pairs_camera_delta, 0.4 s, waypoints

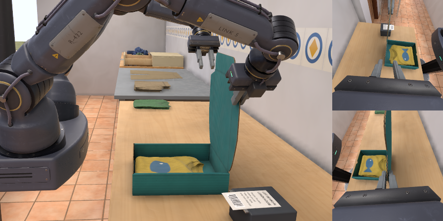R 184 -28 832, -17 51 84, 98 -2 21, 7. L 143 -162 1154, 6 86 -51, -99 0 -13, 30. Base. Camera 458, 3 -97 -25

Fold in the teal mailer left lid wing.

R: position x=-6 y=+1 z=-1 rotation rx=-0.2 ry=+7.9 rz=+2.1 grip=+1 | L: position x=+0 y=+0 z=+0 | base forward=+0 left=+0 turn_left=+0.0
